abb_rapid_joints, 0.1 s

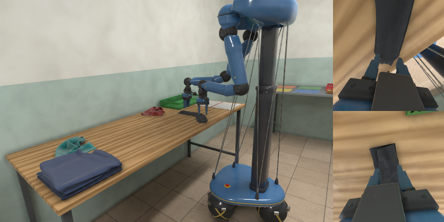R joints -31 25 66 -3 -85 28, 534 43 69, 10 0 -99, 5 -100 0, 45. L joints -11 -23 119 0 -96 -44, 289 176 67, 0 0 -100, -82 -58 0, 45. Torso joints 776. Base. Camera -480 1525 505, 62 -74 -26, -77 -64 -5
T_ROB_R: MoveAbsJ [-31.0,24.6,65.7,-3.0,-85.3,27.9], vmax, fine, tool0;
T_ROB_R: g_MoveTo 44.8;
T_ROB_L: MoveAbsJ [-10.8,-23.0,119.4,0.0,-96.3,-44.1], vmax, fine, tool0;
T_ROB_L: g_MoveTo 45.2;
Set_torso [776.3];
Set_base [0.0,0.0,0.0];

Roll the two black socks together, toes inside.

T_ROB_R: MoveAbsJ [-29.9,22.8,71.5,-2.2,-90.1,27.1], vmax, fine, tool0;
T_ROB_L: MoveAbsJ [-6.8,-24.1,122.8,1.3,-97.9,-47.4], vmax, fine, tool0;
